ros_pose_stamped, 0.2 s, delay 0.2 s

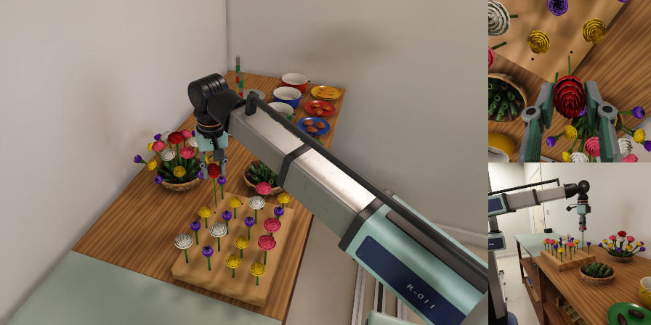R 388 642 160, 0 0 -100, -59 81 0, 33. Camera -258 335 773, 73 25 -64, 33 -94 1
pose: {position: {x: 0.3878, y: 0.6420, z: 0.1598}, orientation: {x: 0.308, y: -0.951, z: 0.002, w: 0.001}}
gripper: {position: 0.0331}

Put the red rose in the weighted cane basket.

pose: {position: {x: 0.4703, y: 0.5995, z: 0.1944}, orientation: {x: 0.308, y: -0.951, z: -0.002, w: 0.003}}
gripper: {position: 0.0319}
